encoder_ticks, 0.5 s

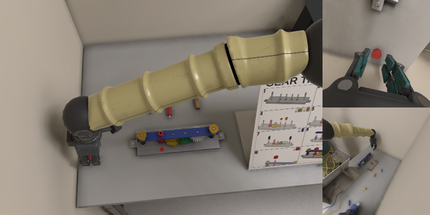R joints 105 -9 62 77 -67 -56 1, 711 347 59, 4 16 -99, -97 25 0, 44. Torso joints 606. Camera 392 237 829, 44 -14 -89, -34 -94 -2
3248,1951,2756,2925,1288,1408,2061,44,606

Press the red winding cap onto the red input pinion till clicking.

3246,1951,2756,2927,1283,1412,2067,44,606
